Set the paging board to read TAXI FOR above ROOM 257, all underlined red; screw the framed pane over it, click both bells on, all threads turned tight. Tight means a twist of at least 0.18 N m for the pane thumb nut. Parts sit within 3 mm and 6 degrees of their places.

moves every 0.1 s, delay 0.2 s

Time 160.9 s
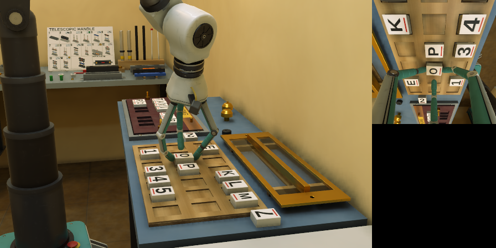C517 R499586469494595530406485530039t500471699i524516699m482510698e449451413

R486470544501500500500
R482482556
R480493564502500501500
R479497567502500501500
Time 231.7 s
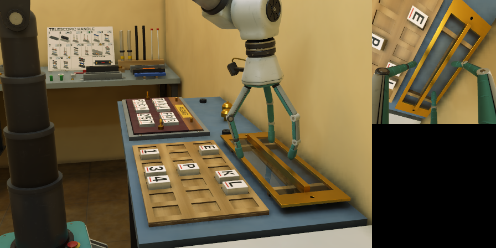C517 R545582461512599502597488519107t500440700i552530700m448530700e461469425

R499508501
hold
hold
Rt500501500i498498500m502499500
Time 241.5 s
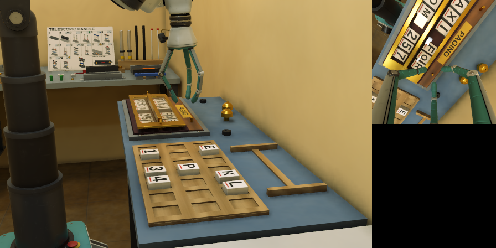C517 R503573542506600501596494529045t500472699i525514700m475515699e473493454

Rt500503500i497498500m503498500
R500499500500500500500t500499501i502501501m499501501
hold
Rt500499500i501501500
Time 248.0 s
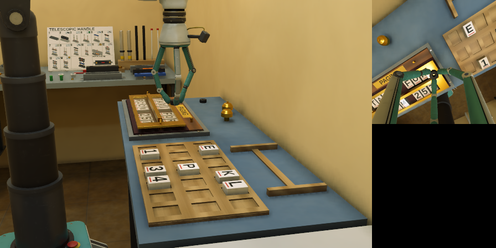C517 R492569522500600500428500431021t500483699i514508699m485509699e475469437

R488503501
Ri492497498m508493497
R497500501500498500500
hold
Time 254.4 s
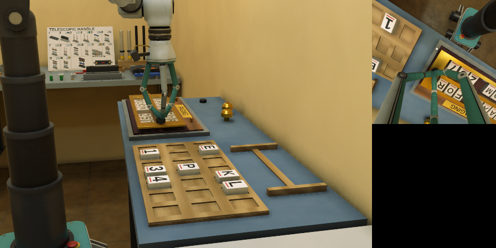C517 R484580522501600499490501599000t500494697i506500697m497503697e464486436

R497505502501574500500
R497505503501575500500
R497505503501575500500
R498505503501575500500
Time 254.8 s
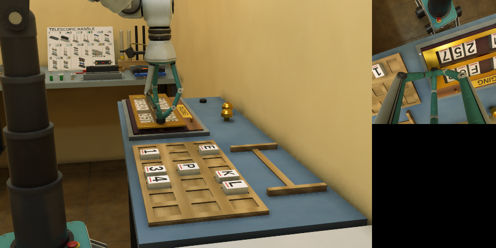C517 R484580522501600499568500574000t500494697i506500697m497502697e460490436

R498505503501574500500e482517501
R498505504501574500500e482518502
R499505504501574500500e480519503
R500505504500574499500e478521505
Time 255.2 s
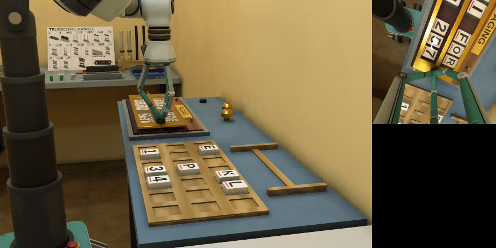C517 R484580521500600499600500497000t500494697i505500697m497502697e455496437

R500502503500562499500
R500496502500539499500
R500492501500519500500
hold
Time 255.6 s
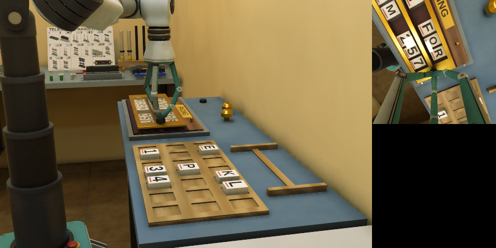C517 R484580522500600500567500425000t500494697i504501697m496503697e449502439

R498495501500502500500t500507498m510494496
hold
hold
R499499500t500498502i502503502m496502502
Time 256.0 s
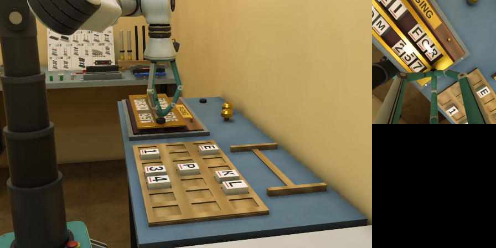C517 R484578522500600500553500415000t500494698i505501698m496503697e448503439

Rt500499500i498501500m501499500
Rt500501499i496499499m502498499
R499499501500487500500t500499501i501501501m498501501
R499499501500464500500m498501501
R499499501500443500500
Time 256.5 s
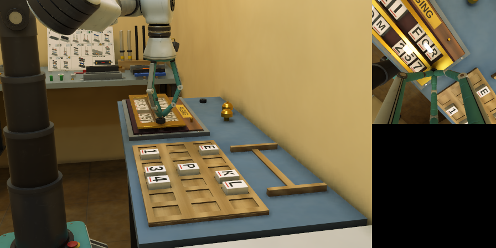C517 R484578522500600500554500416000t500493698i506502699m495503698e448503439

R499499501500431500500
R499499500500428500500
R499499500500446500500
R499499500500469500500
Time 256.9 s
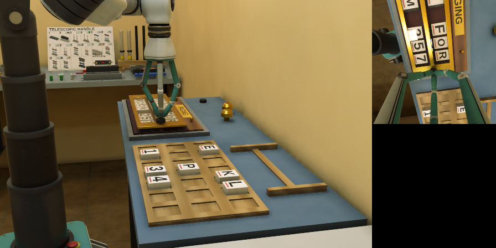C517 R484578522500600500593500464003t500491700i507504700m493504699e452499437

hold
hold
hold
R499499501500496500500
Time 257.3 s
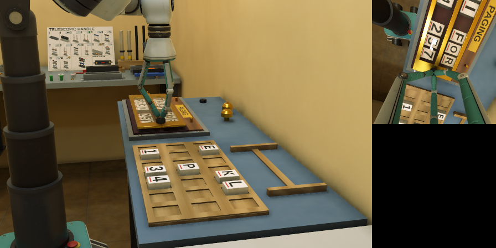C517 R484578522500600500600500501003t500491700i507504700m493504699e455495436

R499499501500476500500
R498499501500454500500
R498499501500437500500
R499499500500430500500
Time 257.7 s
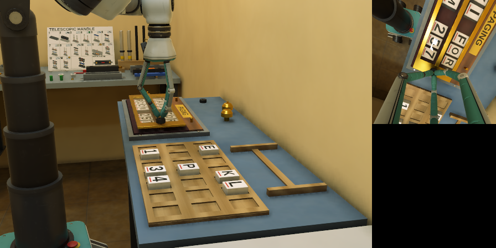C517 R484578522500600500599500515003t500491700i507504700m493504699e455495436

R499499500500427500500
R499499501500427500500
R498499501499427500500
R499498501499427500500
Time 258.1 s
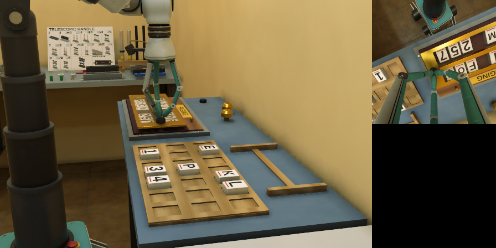C517 R484578522500600500567500575003t500491700i507504700m493504699e459490436

R499498501500427500500
R499498500500427500500e511482498
R499499500500427500500
R499499500500426500500
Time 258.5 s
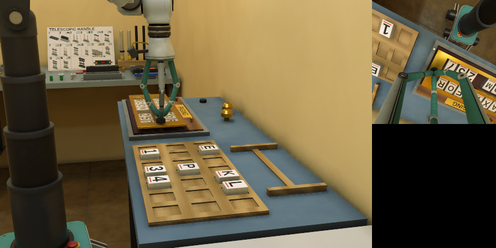C517 R484578522500600500477500597003t500491700i507504700m493504699e463486436

R499499501500426500500
R498499501500427500500
R498499501500427500500
R498499501499427500500
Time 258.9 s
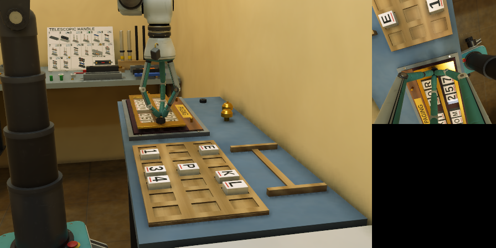C517 R484578522500600500412500547003t500491700i507504700m493504699e467481436

R499499500499427500500
R499499500500427500500
R499499501500427500500
R499500501500430500500
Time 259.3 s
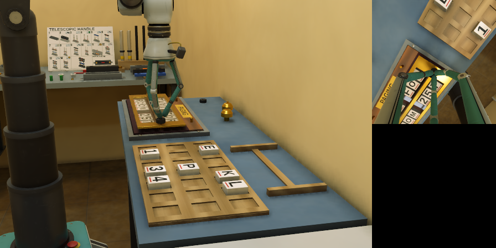C517 R484578522500600500406500465003t500492700i507504700m493504699e469478437

R499505501500450500500
R499511500500477500500
R499510500500514500500e499503500
R498508500500544500500i501500500e495506498
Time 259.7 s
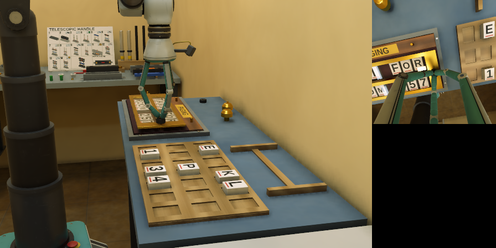C517 R484579522500600500452500412003t500492700i507504700m493504699e472475438

R498508499500563500500
R498508499500572501500m498499501
R498507499500574501500t500498501
R498507500500575501500
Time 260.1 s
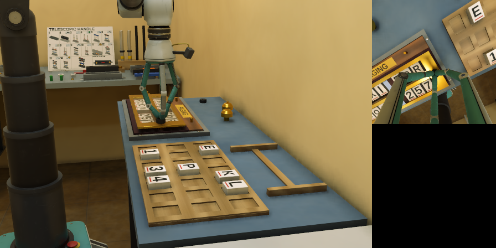C517 R484579522501600500418501442003t500493699i508504699m494505699e471476438

R497507500500574501500t500497501i500500501
R497507501500575500500m496499501
R497507501500575500500i499501502m495499502
R498507501500575500500i498502502
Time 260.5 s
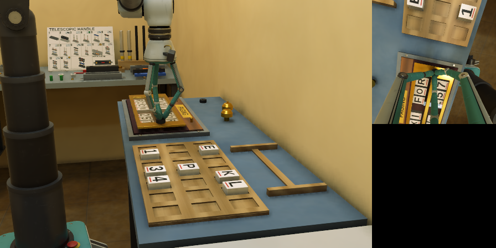C517 R484580522500600500403500523002t500493699i508503699m495504699e468480437

R498507501500574501500m495500502e490512498
R499507501500574501500t500498502m495501502e489512498
R499508501500575500500i497504502e488512498
R499508501500575500500i497505502m495502502
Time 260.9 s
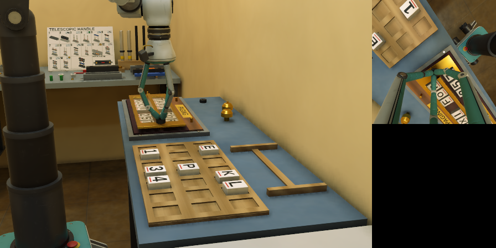C517 R484579522500600500453500588003t500491699i509501699m494502699e464485436

R499508501500575500500t500499501i497506502
R499508501501575500500i497507501m496503502
R499508501501575500500i497508501
R499508501500575499500m497504502
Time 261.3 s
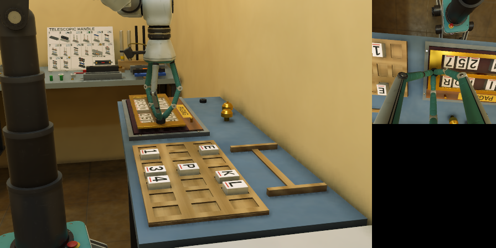C517 R484579522500600499535501594004t500491700i508501700m492502700e461489437

R500508502500574500500t500500501i497509501
R500508502500574500500i497509501m498505502e482519502
R500508501500575500500i498510501m499505501e481519502
R500508501500575499500m499506501e479520503
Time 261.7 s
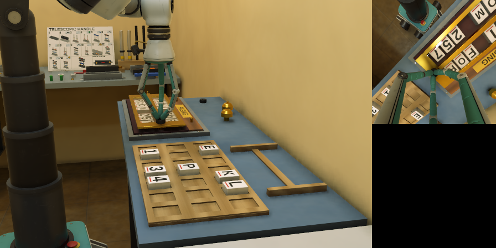C517 R483579522500600500593500536004t500491700i506503700m491502700e456494437

R500508501500575499500t500500501m500506501e477522504
R501508501500575499500t500499500i502503501e475523506
R501508501500575499500t500499500i503502501
R501507500500571500500i504501501m501505501
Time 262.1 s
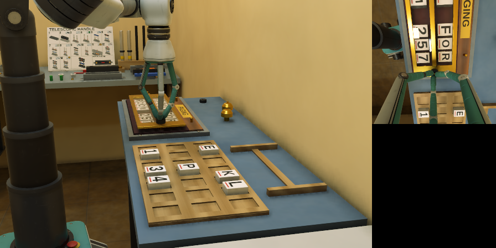C517 R483579522500600500589500454005t500493700i504508699m491504700e450501438

R501501500500551500500t500498501i504501502m502505502
R500495499499529500500i505500502
R500494499m501503502
Ri503499501
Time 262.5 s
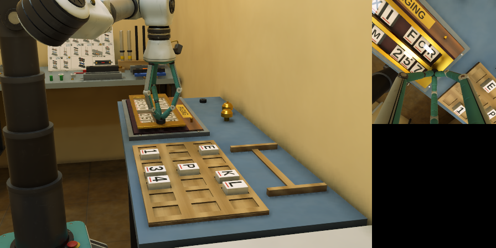C517 R483579522500600500537501407005t500492700i505507700m492506700e442509441

Rt500501499i500498499m500497499
Ri499498499m500496499
Ri498498499m500496499
R499499501m500498499
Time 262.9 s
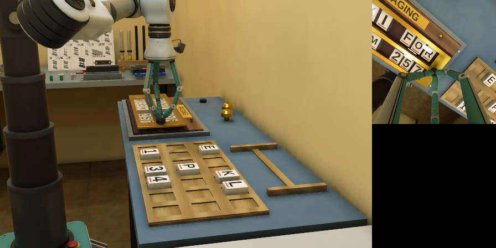C517 R484578522500600500531500405006t500491700i509506700m493507701e442509442

R499499501500487500500
R499499501500463500500
R499499501500441500500
R499499500500429500500
